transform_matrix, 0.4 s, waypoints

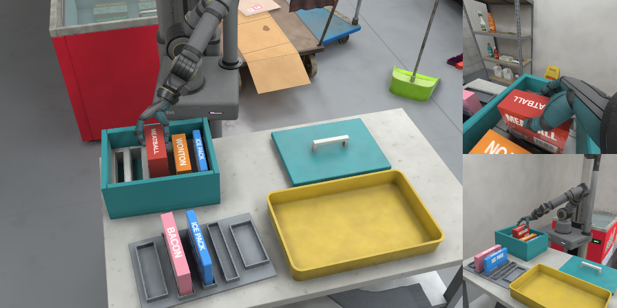R 477 -40 167, 63 13 -76, 22 -97 2, 47, tips 12 8 104, 17 68 105, 3 68 105. Base. Camera 1433 187 1072, -71 -1 -71, -1 100 0
matrix: 0.740 0.224 0.635 0.477 0.181 -0.974 0.133 -0.040 0.648 0.017 -0.761 0.167; gripper: 0.047; thumb: 0.012 0.008 0.104; index: 0.017 0.068 0.105; middle: 0.003 0.068 0.105
base: 0.000 0.000 0.000

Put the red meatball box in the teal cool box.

matrix: 0.733 0.224 0.642 0.480 0.182 -0.974 0.132 -0.040 0.655 0.020 -0.755 0.152; gripper: 0.032; thumb: 0.014 0.022 0.103; index: 0.018 0.060 0.104; middle: 0.004 0.062 0.104
